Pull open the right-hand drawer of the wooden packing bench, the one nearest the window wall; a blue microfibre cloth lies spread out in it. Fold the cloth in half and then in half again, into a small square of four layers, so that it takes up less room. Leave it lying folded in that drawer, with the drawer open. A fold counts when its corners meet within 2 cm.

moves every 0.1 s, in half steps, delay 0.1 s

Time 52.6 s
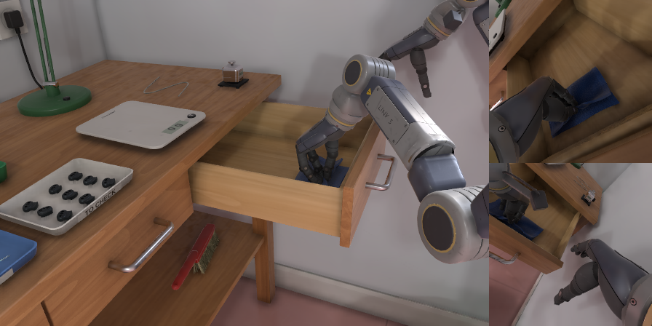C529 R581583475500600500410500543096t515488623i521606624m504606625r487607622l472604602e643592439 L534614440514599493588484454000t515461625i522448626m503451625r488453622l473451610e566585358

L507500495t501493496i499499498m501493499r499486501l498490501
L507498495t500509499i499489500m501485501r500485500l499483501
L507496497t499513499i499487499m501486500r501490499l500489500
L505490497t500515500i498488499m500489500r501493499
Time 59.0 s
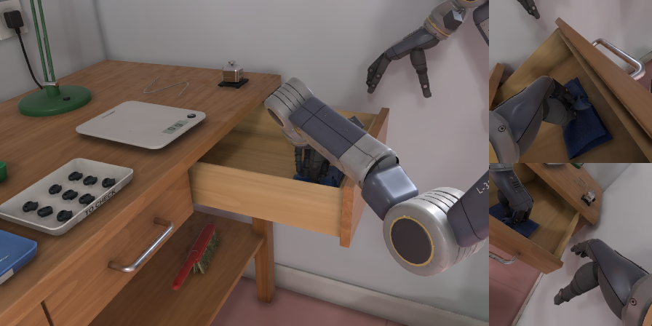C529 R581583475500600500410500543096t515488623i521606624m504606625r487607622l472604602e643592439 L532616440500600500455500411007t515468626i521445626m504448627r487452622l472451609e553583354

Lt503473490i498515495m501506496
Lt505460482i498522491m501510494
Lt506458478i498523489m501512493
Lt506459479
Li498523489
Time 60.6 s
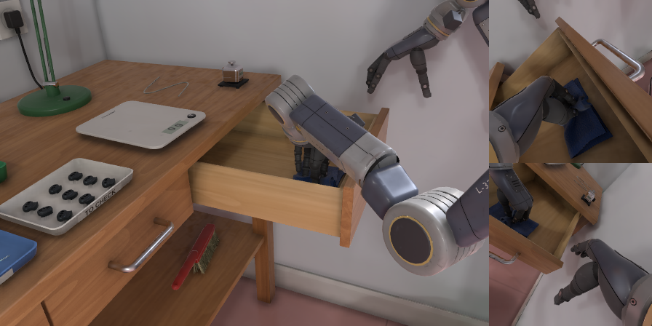C529 R581583475500600500410500543096t515488623i521606624m504606625r487607622l472604602e643592439 L531614439499600498455498411002t515465625i521447626m504448626r487453622l472451609e553583354

L501460496484500510500
L499454496478500511500
L499454494472500512500
L495454489470500514500
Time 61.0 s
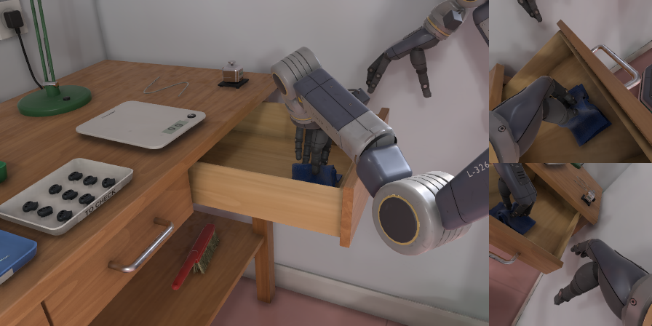C529 R581583475500600500410500543096t515488623i521606624m504606625r487607622l472604602e643592439 L531606439493599486456484412002t515465625i521447626m504448625r487453622l472451609e550578359

L494458483472500514500m501511494
L489462476476500513500
L488468472478500511500
L491478477483500508500t505459479
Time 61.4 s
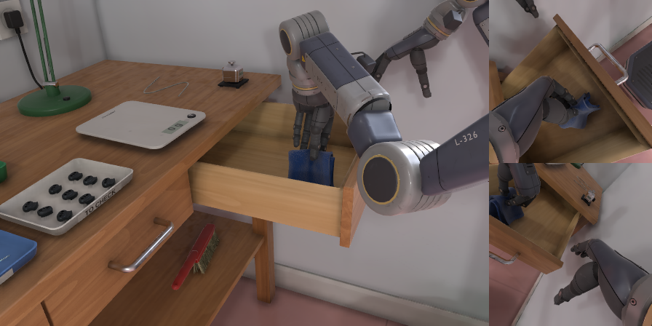C529 R581583475500600500410500543096t515488623i521606624m504606625r487607622l472604602e643592439 L529597435483593466459462417002t515465625i521447626m502449625r487453622l472451609e546570366

L494486485489500505500
L497492492
hold
hold
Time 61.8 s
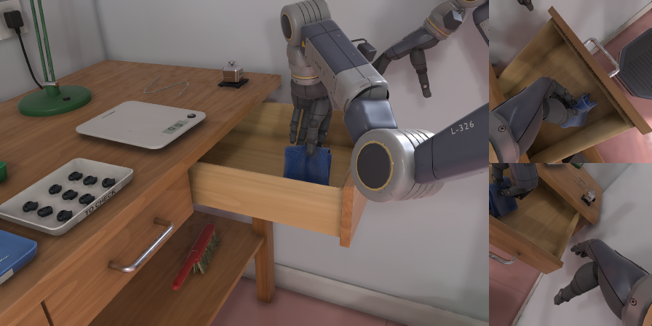C529 R581583475500600500410500543096t515488623i521606624m504606625r487607622l472604602e643592439 L527593431480588458460453421002t515465625i521447626m502449625r487453622l472451609e545567367

L502500498
hold
hold
hold
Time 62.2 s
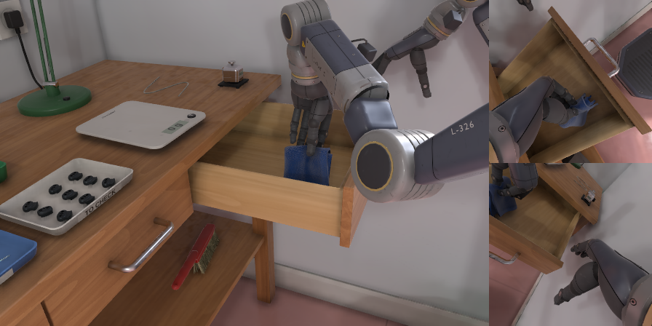C529 R581583475500600500410500543096t515488623i521606624m504606625r487607622l472604602e643592439 L527593431480588458460453421002t515465625i521447626m502449625r487453622l472451609e545567367

L502500498
hold
hold
hold
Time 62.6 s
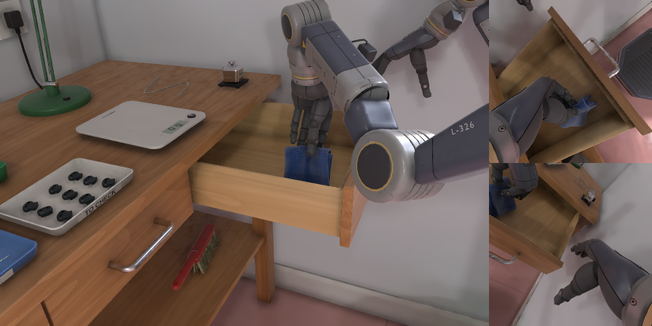C529 R581583475500600500410500543096t515488623i521606624m504606625r487607622l472604602e643592439 L528594431480588458460453421002t515465625i521447626m502449625r487453622l472451609e545567367

hold
hold
hold
hold
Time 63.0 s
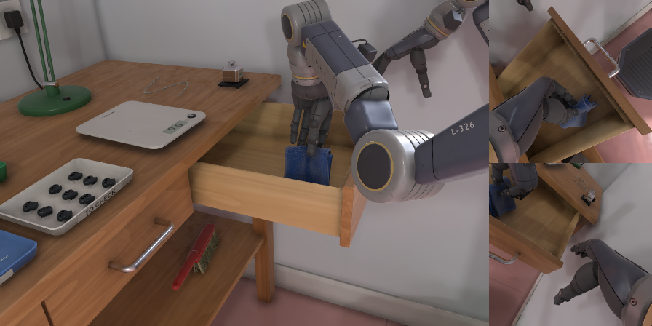C529 R581583475500600500410500543096t515488623i521606624m504606625r487607622l472604602e643592439 L528594431480588458460453421002t515465625i521447626m502449625r487453622l472451609e545567367

hold
hold
hold
hold
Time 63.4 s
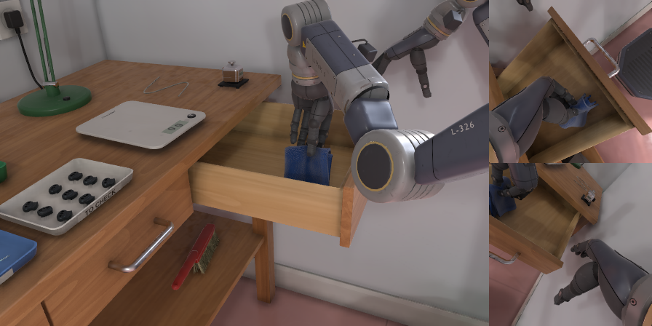C529 R581583475500600500410500543096t515488623i521606624m504606625r487607622l472604602e643592439 L528594431480588458460453421002t515465625i521447626m502449625r487453622l472451609e545567367

hold
hold
hold
L504504503
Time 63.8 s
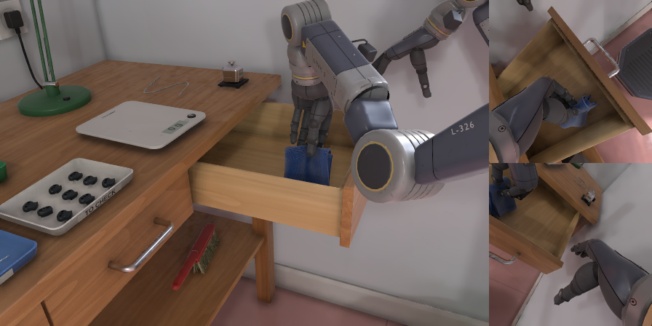C529 R581583475500600500410500543096t515488623i521606624m504606625r487607622l472604602e643592439 L528594431480588458460453421002t515465625i521447626m502449625r487453622l472451609e545567367

L507510509
L511518520
L518526533
L522528542
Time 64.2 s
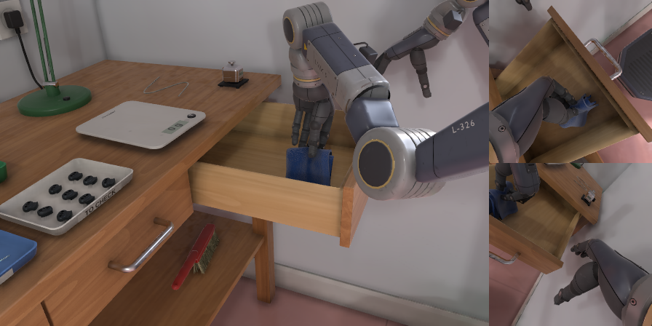C529 R581583475500600500410500543096t515488623i521606624m504606625r487607622l472604602e643592439 L529596434480588458460453421002t515465625i521447626m502449625r487453622l472451609e546567369

L525528548502500500500
L527526552504500501500
L529526555506500499500
L527526552508500497500
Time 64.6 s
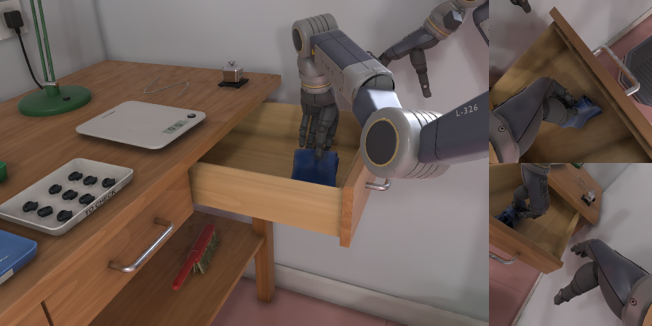C529 R581583475500600500410500543096t515488623i521606624m504606625r487607622l472604602e643592439 L534603445480589458460454421001t515465625i521447626m502449625r487453622l472451609e550562374

L525526548511500495500
L522526544513500496500
L521526537513500496500
L516522529511500495500
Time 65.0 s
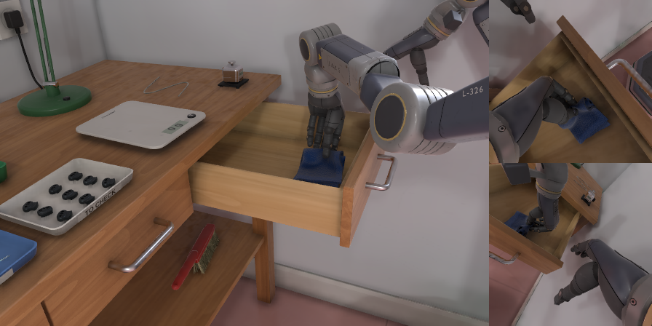C529 R581583475500600500410500543096t515488623i521606624m504606625r487607622l472604602e643592439 L540609456483592464459460418001t515464625i521447626m502449625r487453622l472451609e554557380

L511520522509500495500
L506514513507500497500
L505508505
L504504501
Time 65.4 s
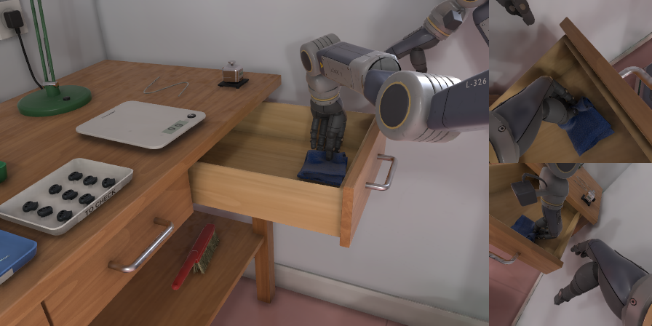C529 R581583475500600500410500543096t515488623i521606624m504606625r487607622l472604602e643592439 L542614462486594470458467416001t515464625i521447626m502449625r487453622l472451609e556554382

L502500498
L500498498502500500500
hold
hold
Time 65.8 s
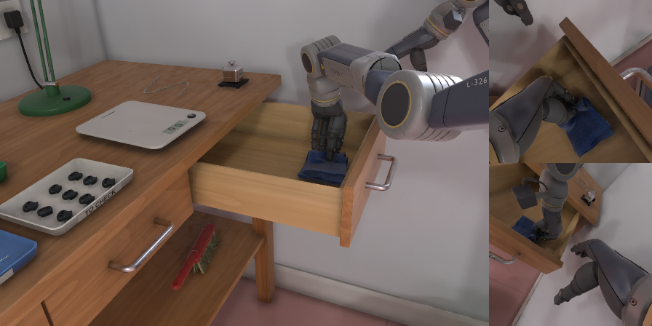C529 R581583475500600500410500543096t515488623i521606624m504606625r487607622l472604602e643592439 L543614462486595471458467415001t515464625i521446626m502449625r487453622l472451609e556554382

Lt505461480
L503498496t503471487i498515493m502505497r500495500l499495501
L503498496502500498500t501492496i499497499m501494499r499486501l499489501
L500498498t500507499i500487500m502488500r500484500l500483501
L500496498t500510500i501487500m502487500r501489500l500487500
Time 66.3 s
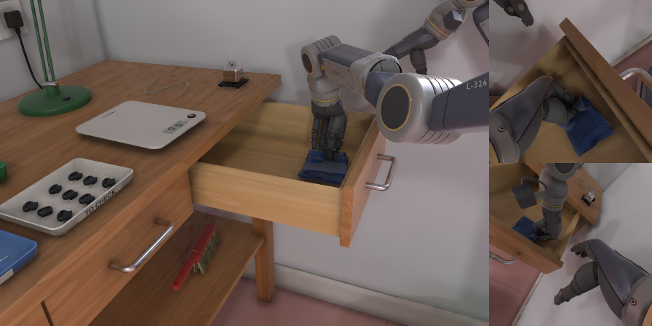C529 R581583475500600500410500543096t515488623i521606624m504606625r487607622l472604602e643592439 L543614462486595471458468415003t515463624i520444626m503446625r487447622l472446610e556555382

L502494498502500500500t500512501i501491499m502489500r501492499l500494499
L502492498t500506500i501498499m500496500l501496499
L500486498504500499500t500501500i500501499
L500472500507500497500
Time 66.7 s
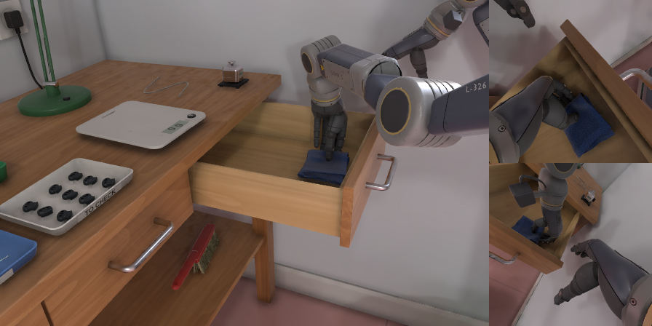C529 R581583475500600500410500543096t515488623i521606624m504606625r487607622l472604602e643592439 L543614462486595472458469415027t515474624i521432625m505432625r488434621l472434609e556556381

L500464498511500495500t500504500i500496500m500496500r500495500l500494500
L495456491518500490500t500513500i500487500m500488500r500488500l500487500
L489452480522500487500t500504500i500496500m500497500r500496500l500496500
L482454473528500486500t500508500i500492500m500492500r500492500l500493500
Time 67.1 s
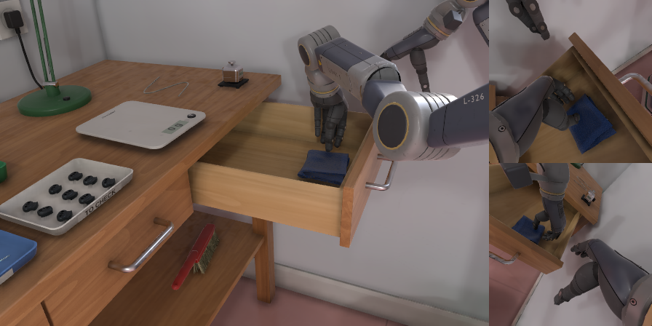C529 R581583475500600500410500543096t515488623i521606624m504606625r487607622l472604602e643592439 L543606463491598481456479413035t515478624i521428625m504428625r488428621l473425609e554561378

L480460469530500486500t500513500i500487500m500487500r500486500l500487500
L479470467531500484500t500522500i500479500m500478500r500478500l499480497
L479480467533498484500t501524499i500476499m500476500r500477500l500481493
L478486469533498484500t501519498i500483498m500482499l500490495
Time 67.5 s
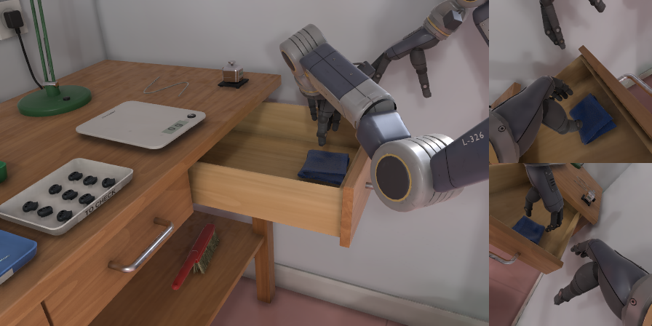C529 R581583475500600500410500543096t515488623i521606624m504606625r487607622l472604602e643592439 L539598457502600503456504411067t515494625i521411626m504412626r488411622l472409609e552572367

L478488469533498484500m500490499r500492500l500493496
L478490469533498484500t500504499r500495500l499494497
L478492469530498486500i500499500m500499500
L478492469530498486500
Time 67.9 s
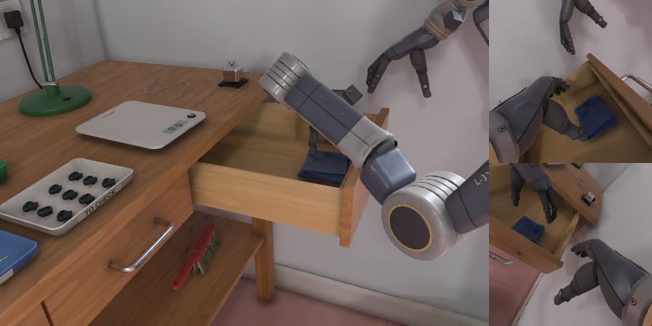C529 R581583475500600500410500543096t515488623i521606624m504606625r487607622l472604602e643592439 L534595452513595528459531414096t515512623i521395624m504394625r488395622l473400604e554581357

L478492469533498484500
L480492469533498484500
L480492469533498484500
L480492471530500486500
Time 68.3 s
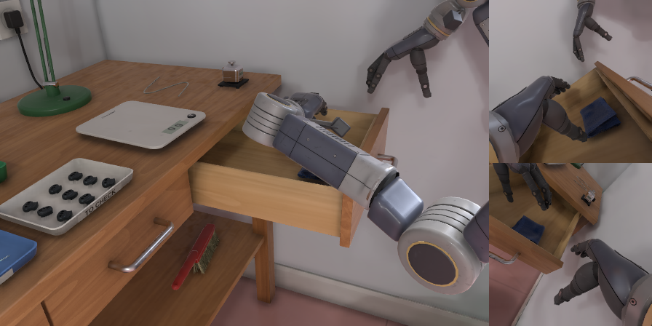C529 R581583475500600500410500543096t515488623i521606624m504606625r487607622l472604602e643592439 L530593446522583550465555424096t515513623i521394624m504394625r488393622l472396602e557587350

L482494473528500488500
L487494480521498491500
L492498487513498494500
L497498493
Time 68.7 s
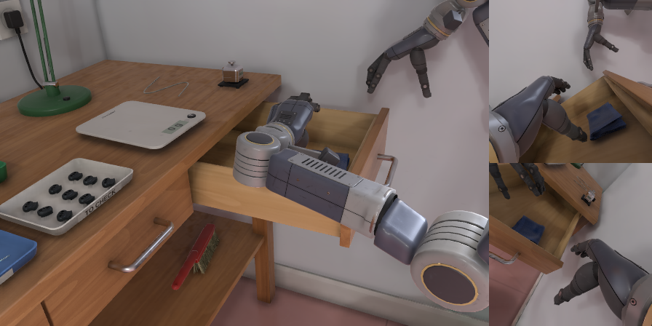C529 R581583475500600500410500543096t515488623i521606624m504606625r487607622l472604602e643592439 L526591442529569566472572437096t515513623i521394624m504394625r488393622l472396602e559589346

L501498496500500498500
hold
hold
hold
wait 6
